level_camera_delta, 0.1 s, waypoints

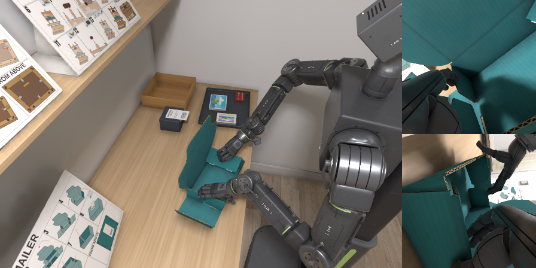R 108 895 803, -61 76 20, -38 -6 -92, 33, tips 14 16 105, 16 66 105, 3 57 105, -11 52 102, -23 55 92. L 73 907 589, -7 100 2, 95 7 -29, 81, tips 8 28 92, 17 -110 90, 3 -111 90, -11 -111 88, -26 -105 70. Base. Camera 1763, 1 69 73, 100 -1 0

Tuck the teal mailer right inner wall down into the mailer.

R501504501500500499485t499508499i502493500m500500500r500500500l500501500 L501503501499500497500t489472511i500500501m500503503r500500500l500501500 B500500500
